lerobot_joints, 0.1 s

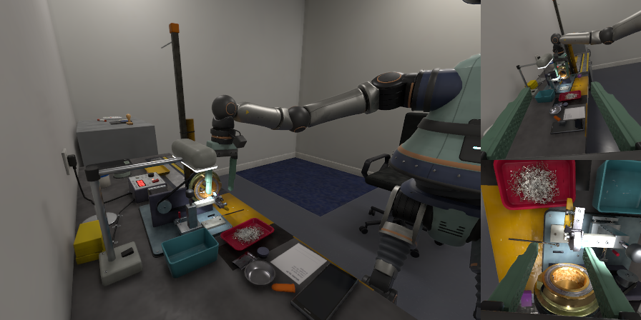R joints 59 50 -33 55 -126 97 -84, 522 -521 128, 10 -3 -99, 96 -27 10, 60. L joints 42 35 -17 93 121 -76 115, 471 103 349, 2 -100 -7, -98 -1 -18, 80. Torso joints 285. Camera 906 -73 394, -69 -66 -30, -69 73 -1
{"right_j1.pos": 58.5, "right_j2.pos": 50.4, "right_j3.pos": -32.6, "right_j4.pos": 55.0, "right_j5.pos": -125.7, "right_j6.pos": 97.0, "right_j7.pos": -83.8, "right_grip.pos": 75, "left_j1.pos": 41.8, "left_j2.pos": 34.8, "left_j3.pos": -16.7, "left_j4.pos": 93.0, "left_j5.pos": 121.1, "left_j6.pos": -75.8, "left_j7.pos": 115.5, "left_grip.pos": 100, "t1.pos": 284.8}

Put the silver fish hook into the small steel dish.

{"right_j1.pos": 54.5, "right_j2.pos": 52.4, "right_j3.pos": -31.2, "right_j4.pos": 59.9, "right_j5.pos": -124.5, "right_j6.pos": 94.7, "right_j7.pos": -81.6, "right_grip.pos": 75, "left_j1.pos": 41.7, "left_j2.pos": 34.8, "left_j3.pos": -16.7, "left_j4.pos": 93.0, "left_j5.pos": 121.1, "left_j6.pos": -75.8, "left_j7.pos": 115.5, "left_grip.pos": 100, "t1.pos": 284.8}
